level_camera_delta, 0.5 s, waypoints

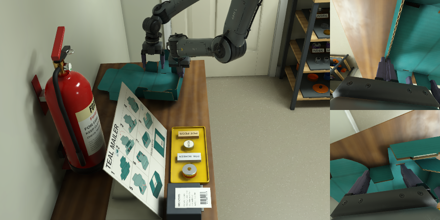R -125 979 1486, -4 99 -14, 99 2 -17, 84. L 12 965 1376, 5 97 24, -98 1 18, 2. Base. Camera 1025, -4 65 76, 100 7 0

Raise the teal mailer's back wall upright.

R529473495500500498477 L499501501500498501498 B500500500
